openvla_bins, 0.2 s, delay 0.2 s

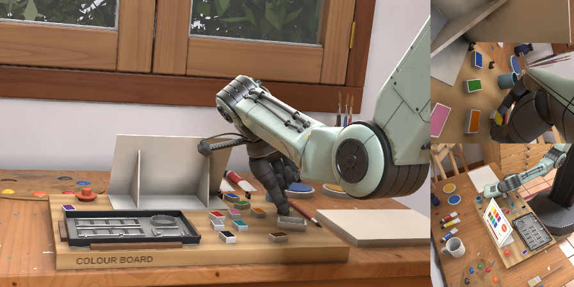R 136 119 1247, 39 91 11, 15 -18 97, 12, tips 20 34 148, 21 77 150, 8 53 89, -14 49 80. Base. Camera 397, 9 -98 -20

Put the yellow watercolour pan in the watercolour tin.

128 128 128 128 128 128 0 128 126 128 128 127 126 128 128 128 128 128 128 128 128 128
